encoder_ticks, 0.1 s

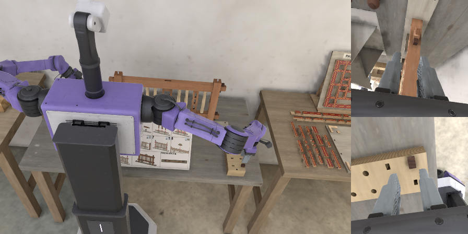R joints 94 118 55 86 -69 -70 -102, 186 -683 119, -1 2 -100, -100 1 1, 32. L joints 92 63 69 100 112 61 90, 495 186 251, -1 -64 -77, 100 -1 0, 28. Torso joints 831. Base. Camera -744 -264 1276, 72 -3 -69, 2 -100 7
3118,3388,2675,3027,1260,1249,889,32,3096,2759,2830,3186,3323,2737,3073,28,831,0,0,2048

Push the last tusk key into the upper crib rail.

3137,3377,2633,2988,1252,1295,852,32,3096,2759,2831,3185,3324,2738,3071,28,831,0,0,2048
